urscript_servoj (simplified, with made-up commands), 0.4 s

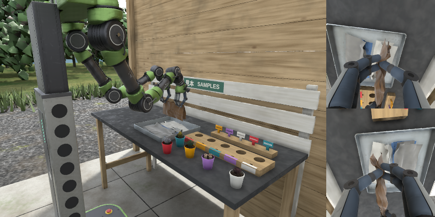R joints -18 26 94 -11 -81 -164, 643 -58 984, 0 0 -100, -100 -1 0, 0, tips 0 -4 140, 12 8 144, -12 8 144. L joints -12 23 97 -8 -81 -168, 640 117 984, 0 -1 -100, 100 2 0, 0, tips 0 6 141, 12 -8 144, -12 -7 144. Torso joints 654. Base. Camera -286 -1096 1320, 58 78 -25, 80 -60 -1
right: servoj([-0.3158, 0.4493, 1.6321, -0.1935, -1.4053, -2.8706])
right: rq_move(255)
right: set_thumb([0.000, -0.004, 0.140])
right: set_index([0.012, 0.008, 0.144])
right: set_middle([-0.012, 0.008, 0.144])
left: servoj([-0.2125, 0.4096, 1.6950, -0.1423, -1.4212, -2.9400])
left: rq_move(255)
left: set_thumb([0.000, 0.006, 0.141])
left: set_index([0.012, -0.008, 0.144])
left: set_middle([-0.012, -0.007, 0.144])
set_torso([0.654])
set_base([0.000, 0.000, 0.0000])

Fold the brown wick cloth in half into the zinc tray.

right: set_thumb([0.000, 0.015, 0.129])
right: set_index([0.012, -0.011, 0.135])
right: set_middle([-0.012, -0.009, 0.136])
left: servoj([-0.2122, 0.4093, 1.6961, -0.1417, -1.4214, -2.9402])
left: rq_move(254)
left: set_thumb([0.000, -0.014, 0.129])
left: set_index([0.012, 0.009, 0.136])
left: set_middle([-0.012, 0.010, 0.135])
set_base([0.000, 0.000, -0.0001])
